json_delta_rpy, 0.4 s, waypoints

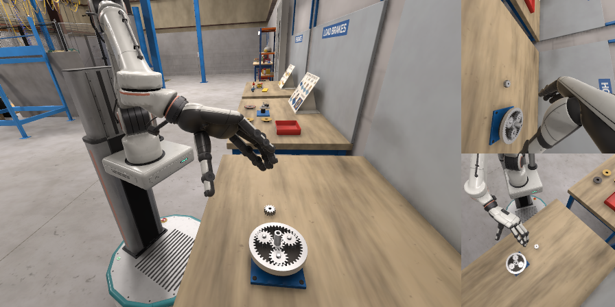R 620 -130 204, 63 -24 -74, 37 93 1, 136, tips 22 -16 175, 30 149 177, 6 149 178, -18 150 173, -39 143 148. Base. Camera 832 -486 470, -49 75 -45, 85 52 -5

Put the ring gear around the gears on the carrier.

{"done": true}
